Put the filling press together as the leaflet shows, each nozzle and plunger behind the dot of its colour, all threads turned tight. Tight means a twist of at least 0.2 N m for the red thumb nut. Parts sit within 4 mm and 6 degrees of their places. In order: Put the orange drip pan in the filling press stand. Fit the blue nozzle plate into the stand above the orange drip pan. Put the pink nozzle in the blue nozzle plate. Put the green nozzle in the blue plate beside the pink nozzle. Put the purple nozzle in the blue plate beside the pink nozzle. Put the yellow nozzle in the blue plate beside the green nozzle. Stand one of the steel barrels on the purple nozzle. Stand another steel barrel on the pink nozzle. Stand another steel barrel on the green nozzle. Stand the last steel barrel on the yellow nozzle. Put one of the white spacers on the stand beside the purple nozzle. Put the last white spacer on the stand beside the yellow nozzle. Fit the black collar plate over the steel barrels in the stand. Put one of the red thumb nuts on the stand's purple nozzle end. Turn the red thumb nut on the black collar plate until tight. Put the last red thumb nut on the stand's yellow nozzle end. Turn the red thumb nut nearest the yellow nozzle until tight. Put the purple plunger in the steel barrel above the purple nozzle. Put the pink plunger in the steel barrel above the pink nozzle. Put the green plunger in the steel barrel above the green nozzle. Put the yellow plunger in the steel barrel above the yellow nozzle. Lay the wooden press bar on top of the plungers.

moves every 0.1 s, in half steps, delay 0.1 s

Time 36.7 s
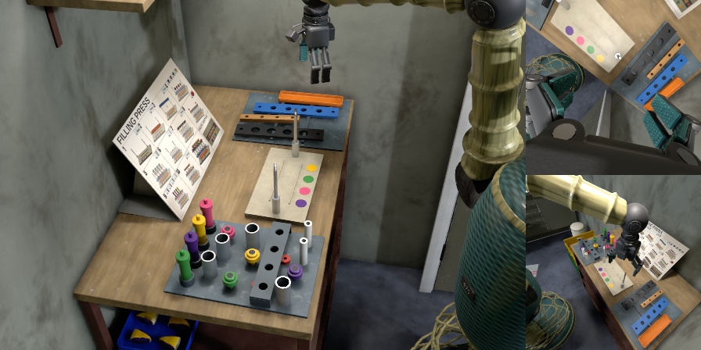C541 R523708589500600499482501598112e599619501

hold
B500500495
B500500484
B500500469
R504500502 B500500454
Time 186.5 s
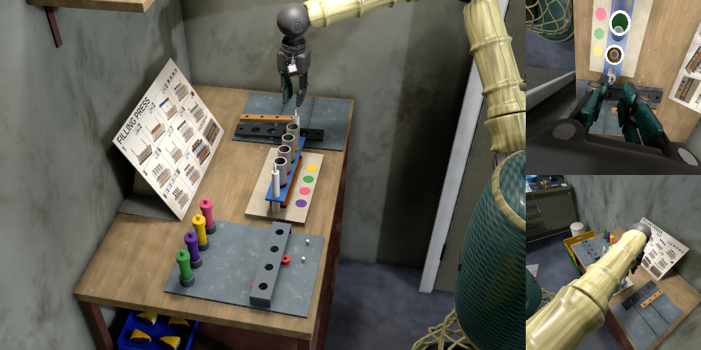C541 R509727590500600499409501542026e626657612

R490486524500538500539
R490486524503536499500
R491488525503536499500
R490490524502536501500
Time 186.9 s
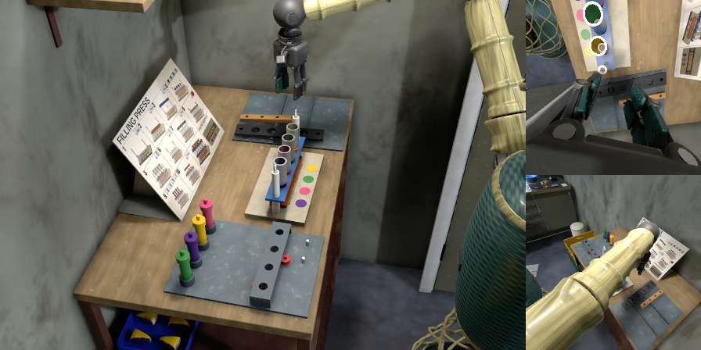C541 R507725595501600499422501563050e625654608

R491498525500538500500e493494492
R491514525500538500500e491498495
R489532526502536501500e487498495
R490546524502536501500e484500496
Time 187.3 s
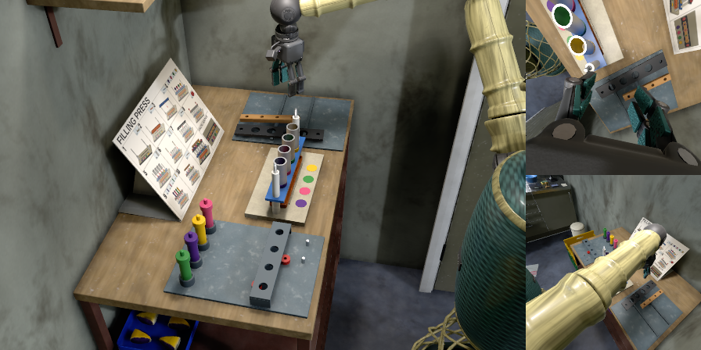C541 R505725601500600499444501583065e623652606

R491560525502536501500e480504499
R491572525500536500500e477510501
R490580524500536500500e474512502
R490582524502538501500e470512500
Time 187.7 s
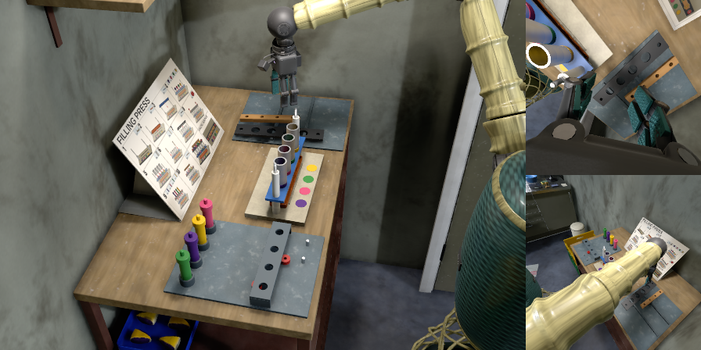C541 R502740608500600499472501596065e619653606

R491580525502538501500e468512501
R491578525502536501500e468512501
R492576523502534501500e466514500
R492564519500528500500
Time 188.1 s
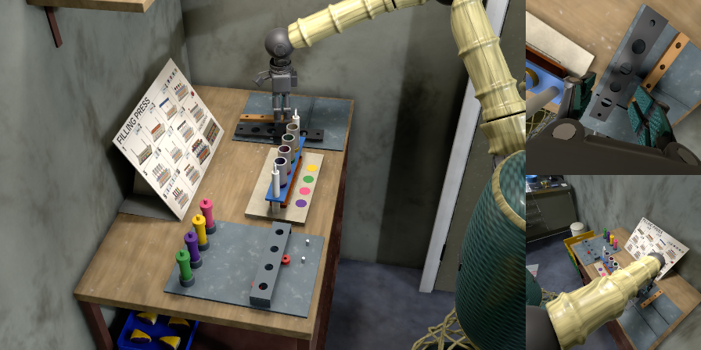C541 R500756613500600500497500600065e612656606

R494548515500522500500
R495530509502514501500
R498516504502508501500
R500506500
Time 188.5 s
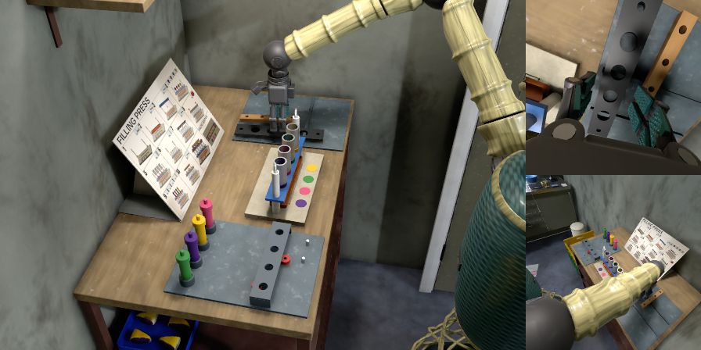C541 R499768616500600500516500599065e606658606

hold
hold
hold
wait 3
R498516499
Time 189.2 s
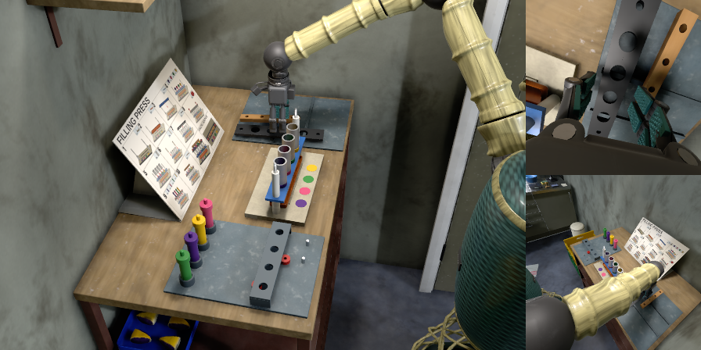C541 R499769616500600500516500599065e606658605

R498532499
R498534499
R498524499
R501514498
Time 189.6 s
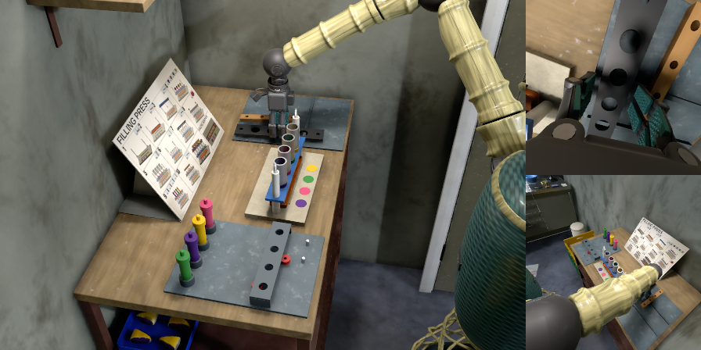C541 R498775616500600500516500599065e604660606

R501510498
R500506500
hold
R500498500500500500479
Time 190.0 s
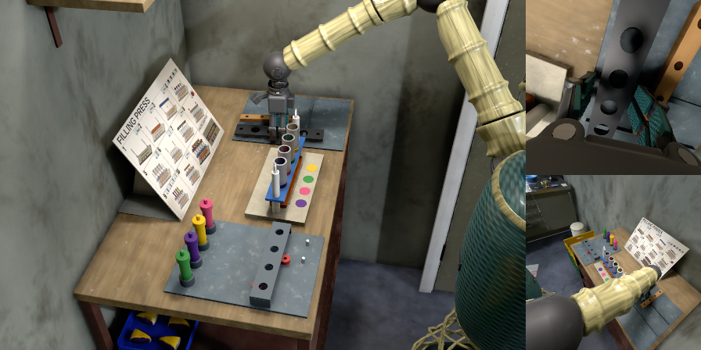C541 R498777616500600500516500599065e603661606

R501498498
hold
hold
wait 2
R498474499500500500504e512496504
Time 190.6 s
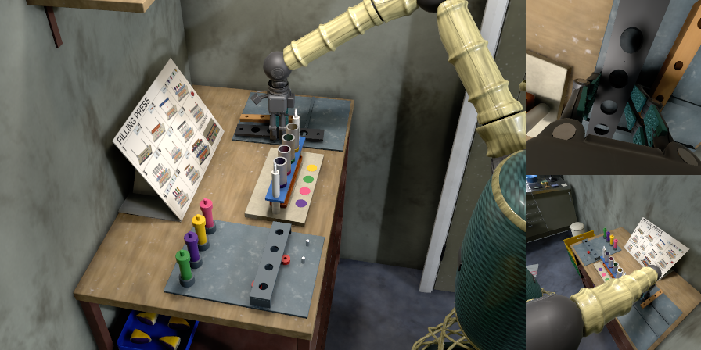C541 R499777616500600500516500599051e603661606

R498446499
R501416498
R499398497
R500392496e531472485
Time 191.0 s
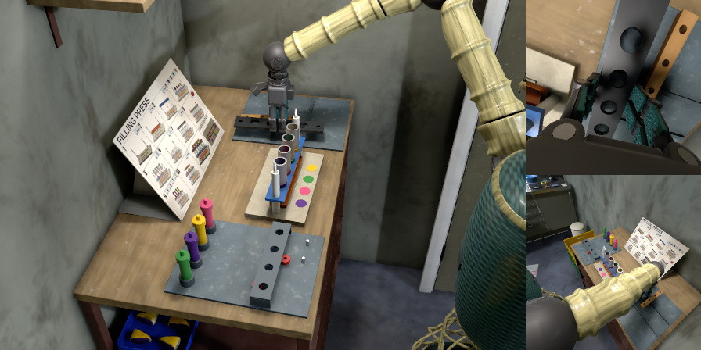C541 R498766617500600500516500599051e606658605

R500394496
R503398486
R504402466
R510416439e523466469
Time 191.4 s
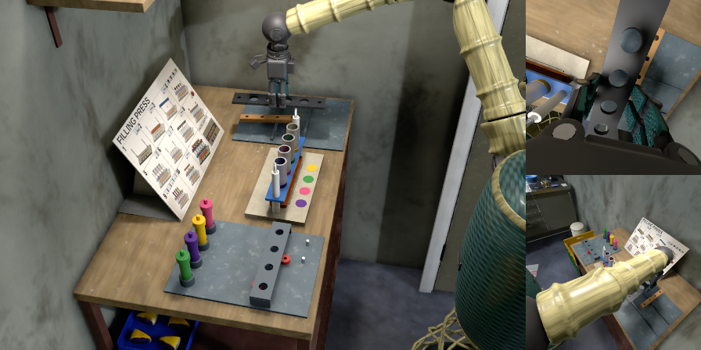C541 R499746616500600500516500599051e613651601

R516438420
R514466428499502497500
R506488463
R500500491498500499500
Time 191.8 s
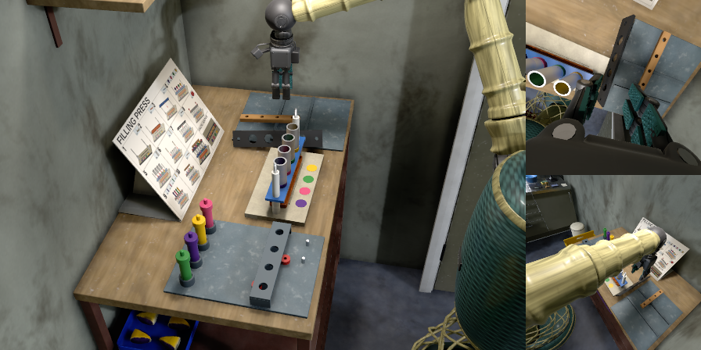C541 R502729601500600500517500599045e617643593

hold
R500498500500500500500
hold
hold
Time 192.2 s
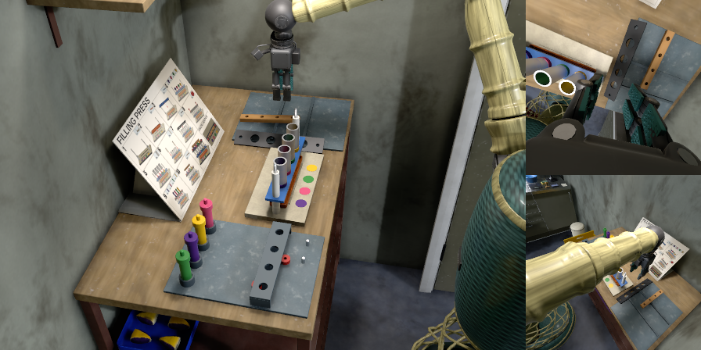C541 R502729600501600500517500599045e617643593

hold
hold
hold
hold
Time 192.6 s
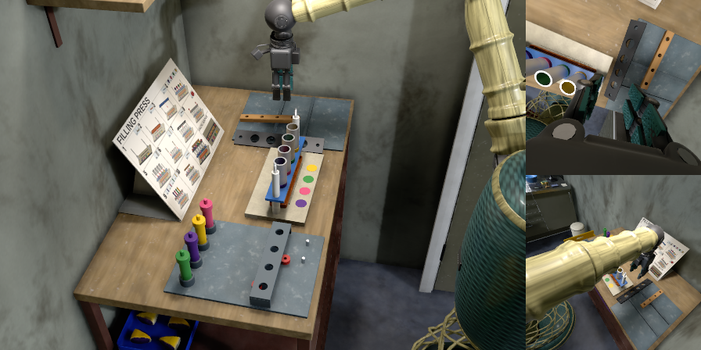C541 R502729600501600500517500599045e617643593

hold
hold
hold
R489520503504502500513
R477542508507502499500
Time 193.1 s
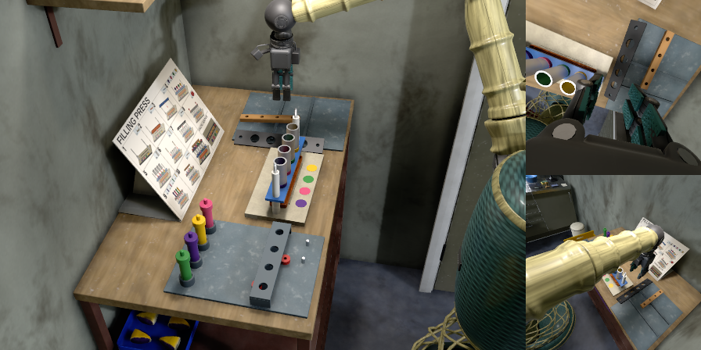C541 R502729599501600500517500599045e617643593

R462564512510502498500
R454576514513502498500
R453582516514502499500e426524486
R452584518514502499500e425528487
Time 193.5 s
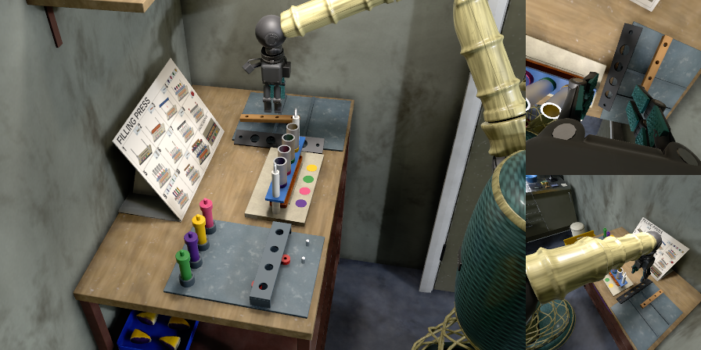C541 R494742602502600507518493598058e606645589

R454582518512502499500e427528484
R456574515512504499500e431528481
R465560511512502499500
R474544506509500500500
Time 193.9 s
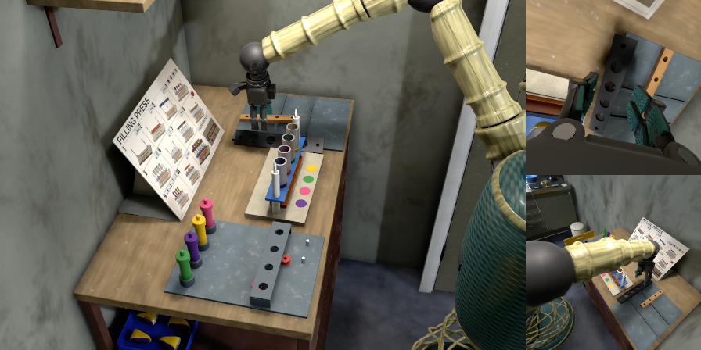C541 R484760606505599516521483596058e589652586

R484528505506500501500
R489518503
hold
hold
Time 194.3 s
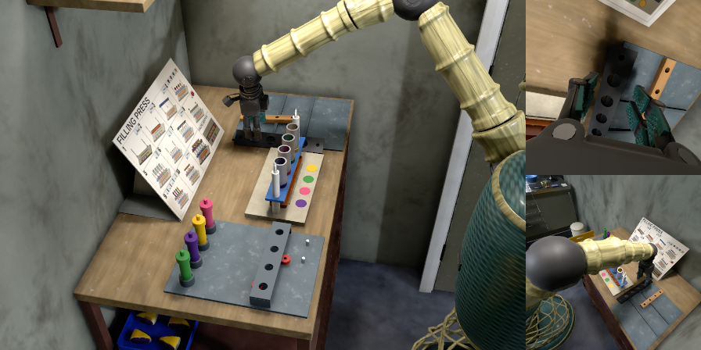C541 R480766607505598520521479596058e582655584

hold
hold
hold
hold
hold
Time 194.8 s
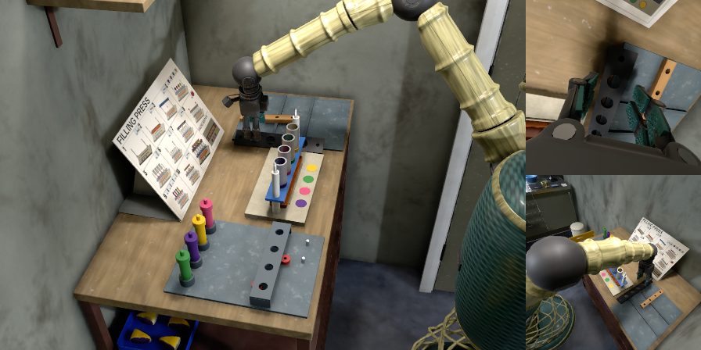C541 R479767607504598521521479596058e582655584

hold
R505518503500502500500
R511536508
R510544510
R505540507
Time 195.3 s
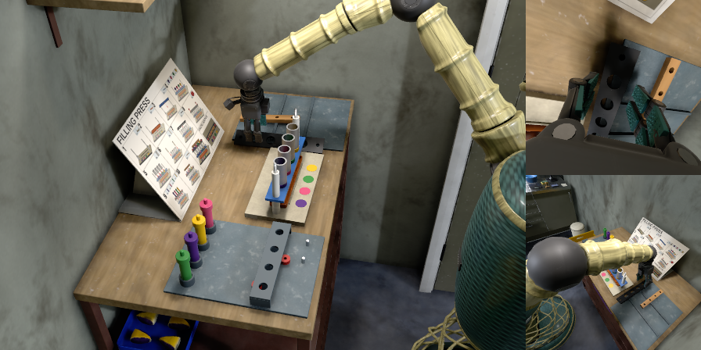C541 R481771608505598521522479595058e581656584

R503528504e493512510
R501518503e497510510
R501512503
R500510500
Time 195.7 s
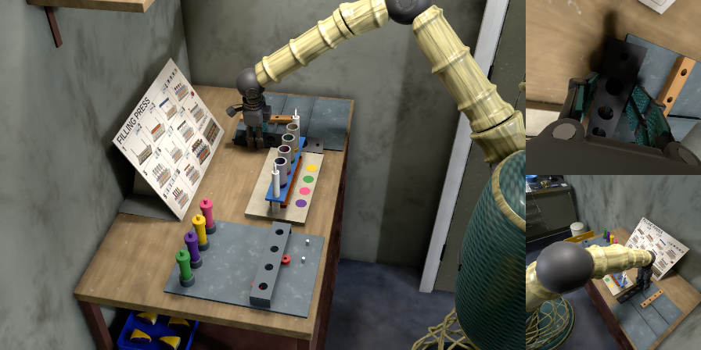C541 R481778610505598520522479595058e580658586

R500506500
hold
R500500500
R500500500500500500486
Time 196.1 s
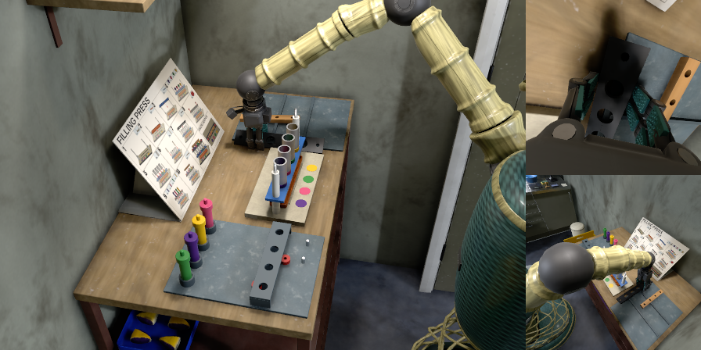C541 R481780610505598520522479595058e579659587

hold
hold
R501500498
hold
hold
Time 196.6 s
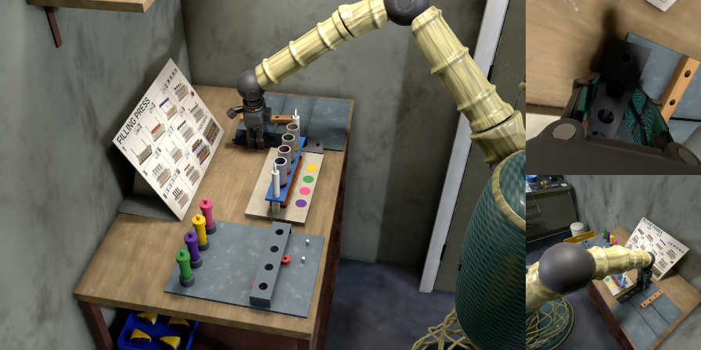C541 R482780610505598520522479595051e579659587

R501486503
R501474503
R501472503
R501478503
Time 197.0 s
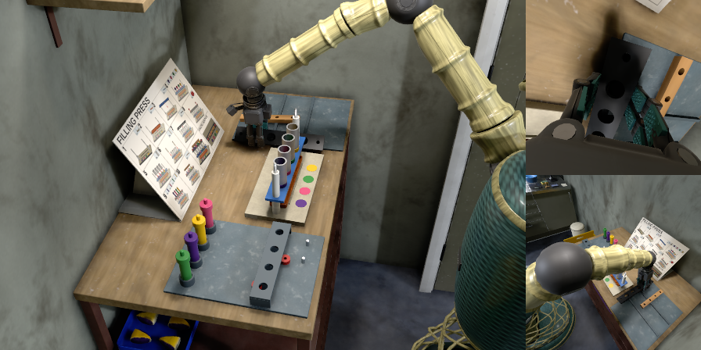C541 R482776611504598520522479595051e580658586

R501488503
hold
hold
hold
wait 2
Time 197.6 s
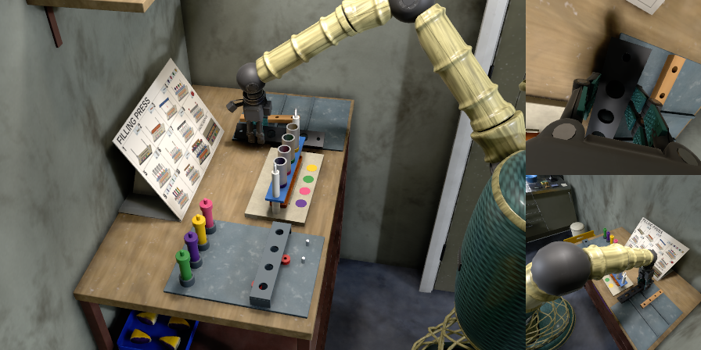C541 R482774611505598520522479595051e582657586

hold
R501498503495500502500
R502496505487500502500
R502498510483500502500
R503500511483498502500
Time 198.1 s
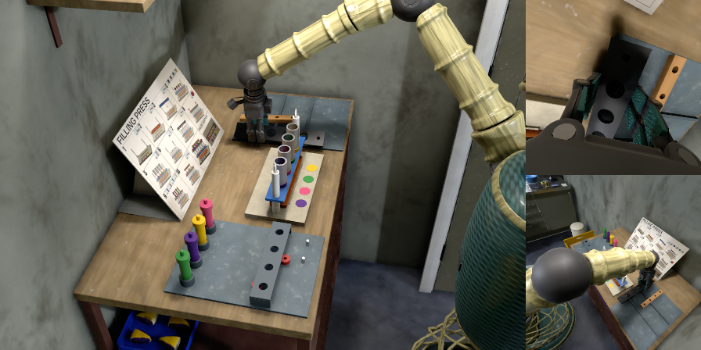C541 R482774612503599515522485596051e583658590

R504498509482498504500
R502496508484500505500
R502498510485500503500
R502502510485500503500e522528544
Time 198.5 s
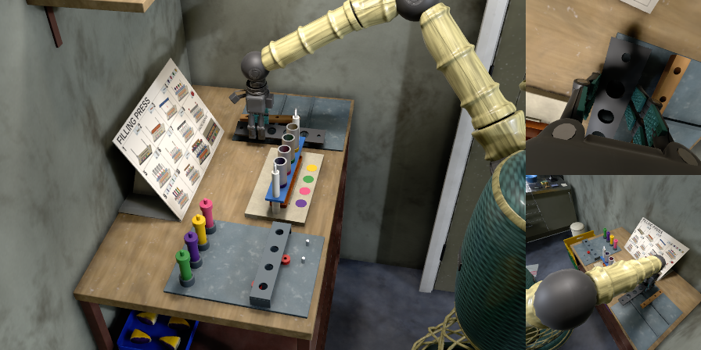C541 R482774614500600503521497598051e589663599

R504502514485500503500
R506502514485498503500
R504502514485498503500
R502504513487500502500
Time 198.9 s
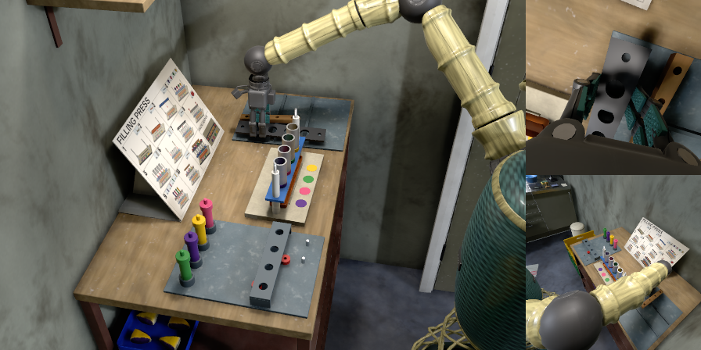C541 R483775617498600492521509597051e593669608

R502506513489500503500
R502508508492500502500
R501510503496500500500
R501508498
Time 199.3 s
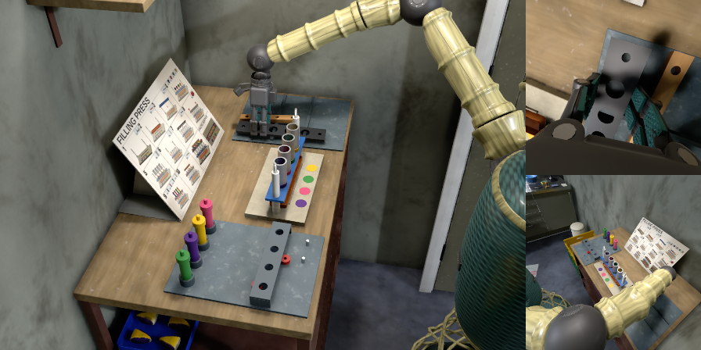C541 R484777620496598483520518596051e596674613

R499504497
hold
hold
R501500498500500500510
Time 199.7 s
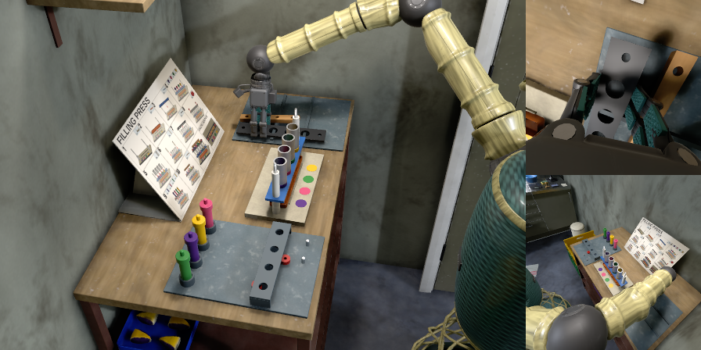C541 R484778620496598482520518596051e595674614

R501500498500500500507
hold
hold
hold
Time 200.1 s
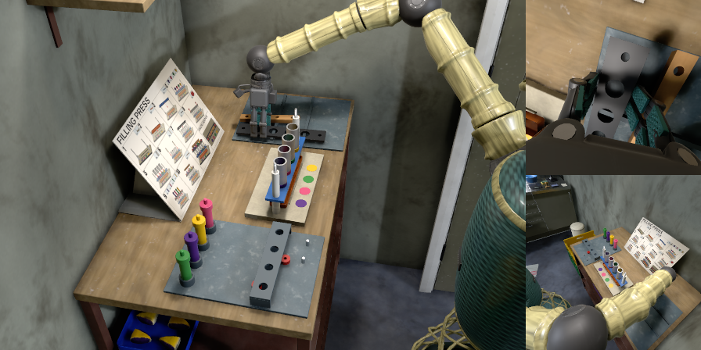C541 R484778620496598482520518596058e595675614

hold
R501476503
R502454505
R508448502502500501500
R518460496505500498500
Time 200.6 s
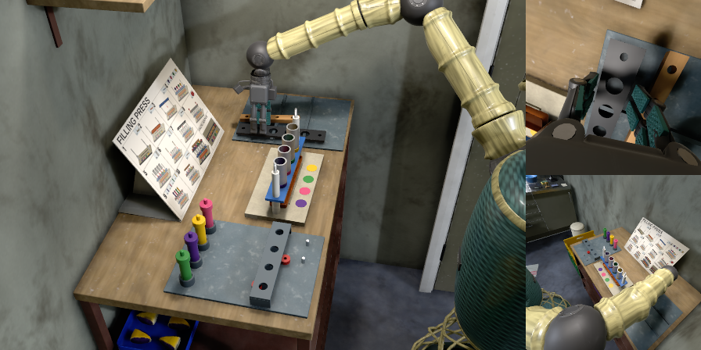C541 R484775621496598482520518596058e597673613

R543480487513500498500
R567494481518500496500e548450482
R572498480518500496500e546454482
R560500482514500496503e535458478
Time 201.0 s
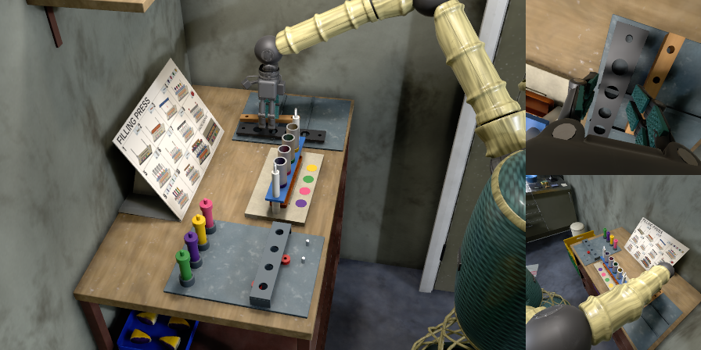C541 R491768619497599489520512597058e604664610

R541502488509502496500e521470482
R524500493506500497500e511482488
R511500497504500497500e503492495
R503500499
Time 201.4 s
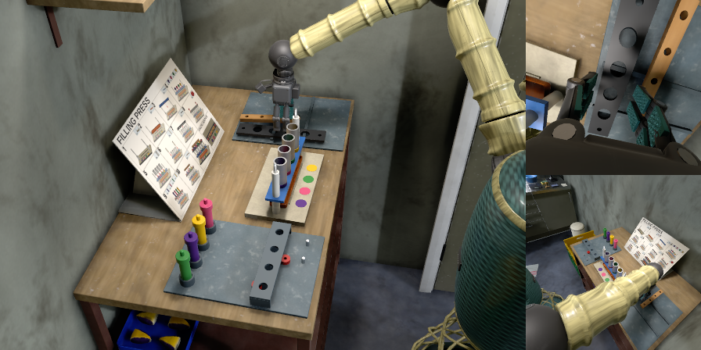C541 R502768616499600498521502598061e610657607

hold
hold
hold
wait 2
R501520498500498500497
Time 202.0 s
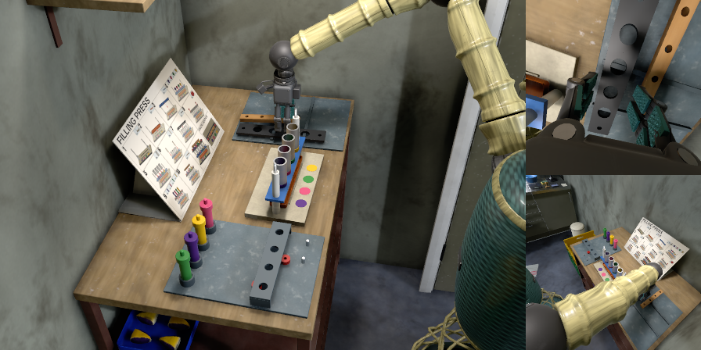C541 R503768616500600499521501598061e610657606

R499540497
R499542497
R501530498
R501518498
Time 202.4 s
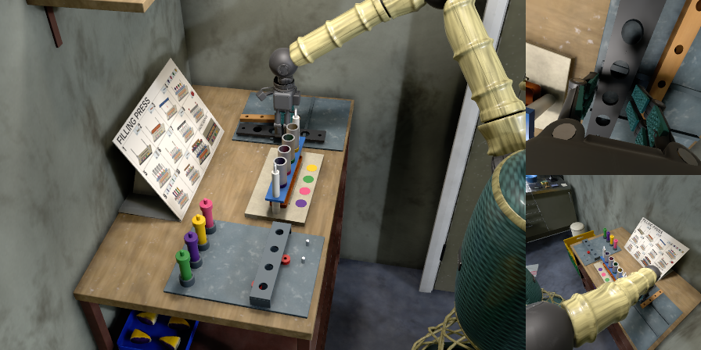C541 R503775616500600499520501598058e607659607

R501512498
hold
hold
R499498497500500500486
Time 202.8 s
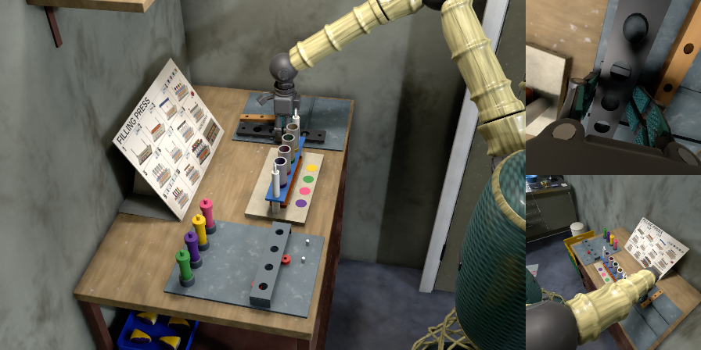C541 R503778616500600499520501598058e606660607

R499498497
hold
hold
hold
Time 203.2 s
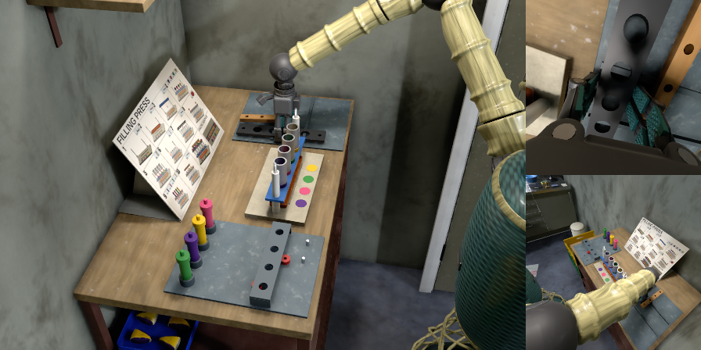C541 R503778616500600499520501598058e606660607

hold
hold
hold
hold
R500500500500500500504
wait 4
R501472498
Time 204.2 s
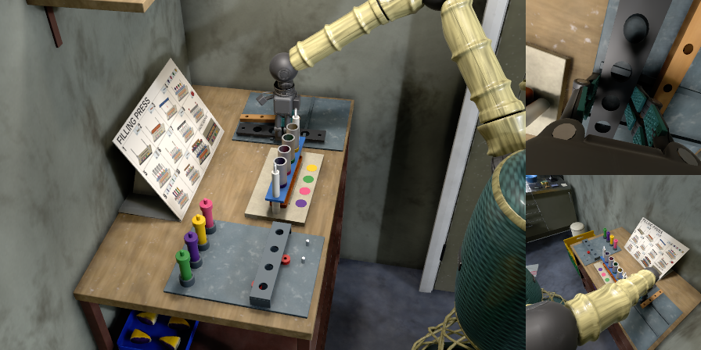C541 R503778616500600499520501598051e606660607

R501442498e523484494
R501414498e530478491
R499396497e533472486
R499390497e530470482
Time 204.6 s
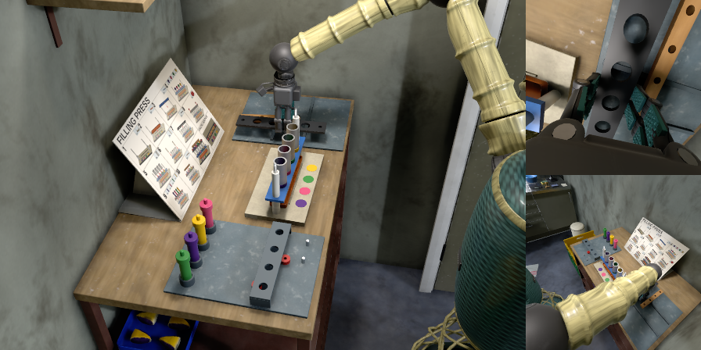C541 R503770616500600499520501598051e610657606

R500390496e527470478
R503394481e525468475
R505400462e525466470
R508418438501500498500e522464464
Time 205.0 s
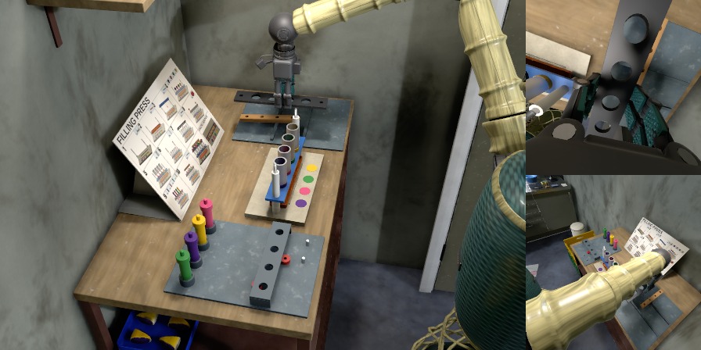C541 R503743614500600499520501598051e617650602

R514436419e519464460
R517454405499502497500e518464458
R518468398e514466457
R518474394e511468458
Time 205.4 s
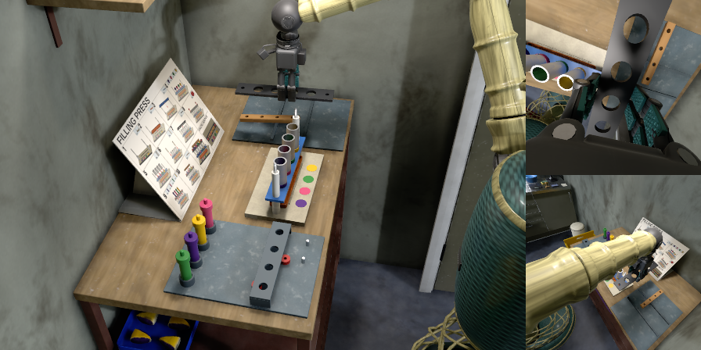C541 R506729598501600500521500598051e622642593

R518476394499500497500e509470457
R518476394497500496500
R515476395
R517476396
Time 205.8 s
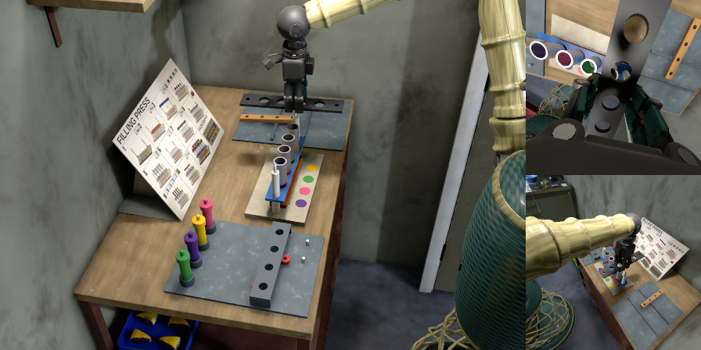C541 R510723574502600499521500598051e624634583

R518474394498502499500e506476455
R518474394499502497500e505480457
R517482396497500496500e502480454
R516490393e500480450
